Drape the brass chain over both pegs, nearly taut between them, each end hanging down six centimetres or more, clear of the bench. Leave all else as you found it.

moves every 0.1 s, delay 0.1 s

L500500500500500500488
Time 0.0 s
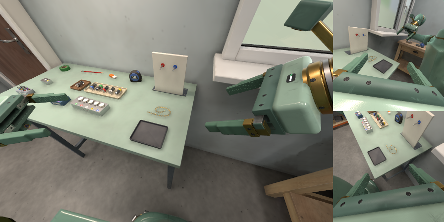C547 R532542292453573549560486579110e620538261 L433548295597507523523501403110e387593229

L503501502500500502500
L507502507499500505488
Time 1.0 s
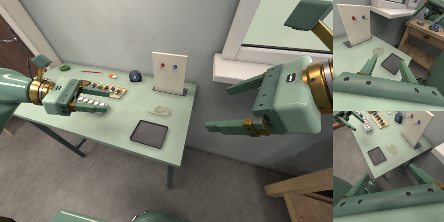C547 R532542292453573549560486579110e620538261 L456558317589541518520500402062e375576251

L531520528498499514500e510482547
L531522527498499514500e520493548
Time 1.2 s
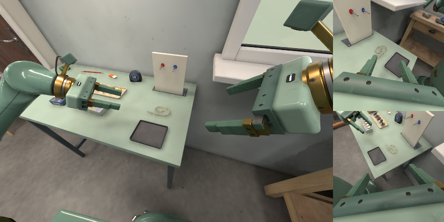C547 R532545295452573548559486580110e620541265 L462565325584550518521500402062e375572262

L531524525497500514500
L530525523497500514500
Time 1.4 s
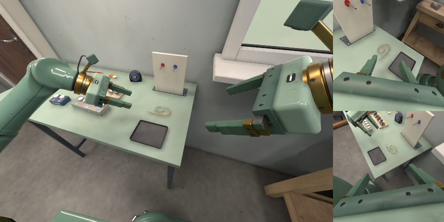C547 R532542292453573549560486579110e620538261 L469567329579559516520500402062e378567272

L527525518497500514500
L522524512498500514500
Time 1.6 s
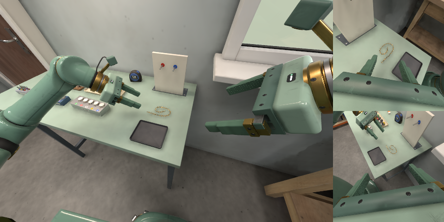C547 R532545295452573548559486580110e620541265 L476577336571569515521499402062e388571285

L515519507498500512500
L509513503499500509500
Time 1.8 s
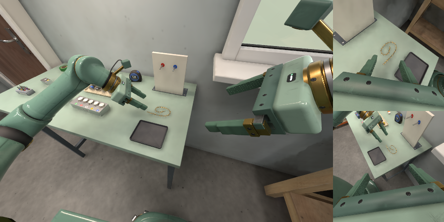C547 R532545295452573548559486580110e620541265 L479581338566574514521500402062e390570288

L504506501499500506500
L501502500
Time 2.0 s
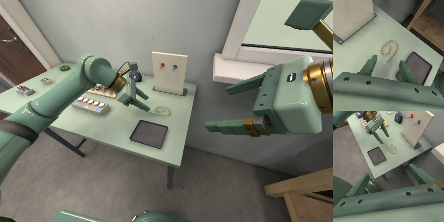C547 R531545295452573548559486580110e620541265 L481583338561578513521500402062e393570291

hold
hold
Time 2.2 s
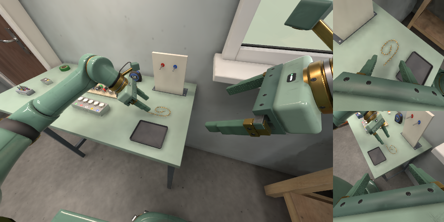C547 R531545295452573548559486580110e620541265 L481583339560579513521500402062e394569292

L500499499
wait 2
L500499498
hold
